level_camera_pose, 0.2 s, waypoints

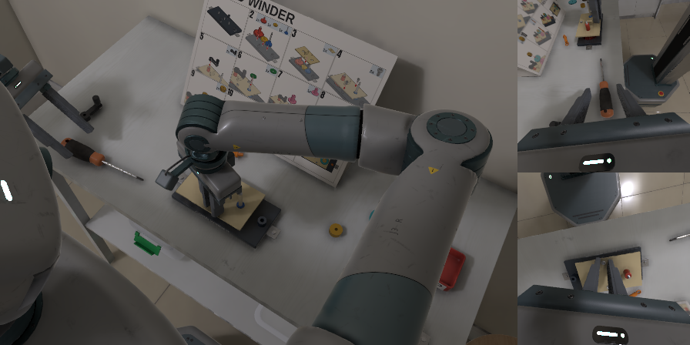R -68 801 425, 0 100 0, -61 0 79, 17. L -363 791 570, 63 72 -29, -42 0 -91, 62. Base. Camera 850, 2 85 53, 100 -3 0
R483700356500600500439500579017 L409698393563572471458500409062 B500500500

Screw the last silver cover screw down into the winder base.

R483700356500600500403500524017
